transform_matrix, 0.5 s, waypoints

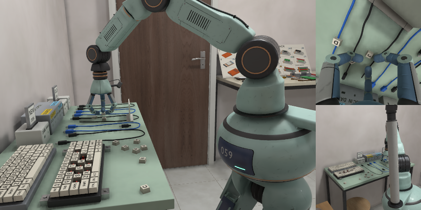R 316 -504 879, 0 0 -100, 37 93 0, 27, tips 0 -22 133, 19 11 133, -19 10 133. Base. Camera 646 564 1173, -48 -85 -23, -87 49 -2
matrix: -0.930 0.368 0.005 0.316 0.368 0.930 0.000 -0.504 -0.005 0.002 -1.000 0.879; gripper: 0.027; thumb: 0.000 -0.022 0.133; index: 0.019 0.011 0.133; middle: -0.019 0.010 0.133
base: 0.000 0.000 0.000

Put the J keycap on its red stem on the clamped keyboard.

matrix: -0.930 0.368 0.006 0.312 0.368 0.930 -0.002 -0.500 -0.006 0.000 -1.000 0.857
